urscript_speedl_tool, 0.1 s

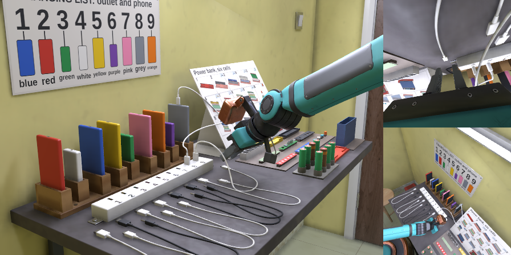R 101 341 1086, -51 68 53, -73 0 -69, 26. Base. Camera 384, 0 23 97, 100 1 0

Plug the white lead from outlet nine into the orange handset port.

speedl(in_tool([0.034, -0.003, 0.030, 0.03, -0.19, -0.03]), a=5)
rq_move(195)
set_base([0.000, 0.000, 0.00])
